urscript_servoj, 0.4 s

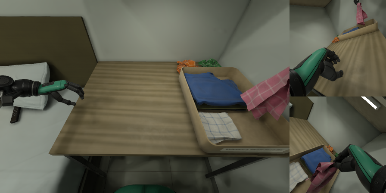R joints 17 63 41 107 87 -90 -14, 441 -451 1133, 28 11 -95, 89 35 30, 0, tips 14 39 125, 22 48 125, 6 49 126, -13 47 122, -27 49 110. L joints 21 49 2 86 108 -80 -57, 489 311 880, 2 -48 -88, -52 75 -42, 31, tips 15 -23 124, 21 -70 125, 4 -70 125, -13 -71 122, -27 -72 109. Torso joints 225. Base. Head 0 39. Camera 149 0 1274, 68 0 -74, 0 -100 0
servoj([0.3015, 1.1052, 0.7157, 1.8760, 1.5252, -1.5743, -0.2394]) # right
rq_move(255) # right
set_thumb([0.014, 0.039, 0.125]) # right
set_index([0.022, 0.048, 0.125]) # right
set_middle([0.006, 0.049, 0.126]) # right
set_ring([-0.013, 0.047, 0.122]) # right
set_little([-0.027, 0.049, 0.110]) # right
servoj([0.3610, 0.8585, 0.0317, 1.5004, 1.8894, -1.3979, -0.9937]) # left
rq_move(172) # left
set_thumb([0.015, -0.023, 0.124]) # left
set_index([0.021, -0.070, 0.125]) # left
set_middle([0.004, -0.070, 0.125]) # left
set_ring([-0.013, -0.071, 0.122]) # left
set_little([-0.027, -0.072, 0.109]) # left
set_torso([0.225])
set_base([0.000, 0.000, 0.0000])
set_head([-0.0003, 0.6802])

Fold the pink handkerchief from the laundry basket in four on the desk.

set_thumb([0.021, 0.079, 0.103]) # right
set_index([0.018, 0.027, 0.114]) # right
set_middle([0.005, 0.037, 0.119]) # right
rq_move(171) # left
set_thumb([0.015, -0.024, 0.124]) # left
set_base([0.000, 0.000, -0.0001])
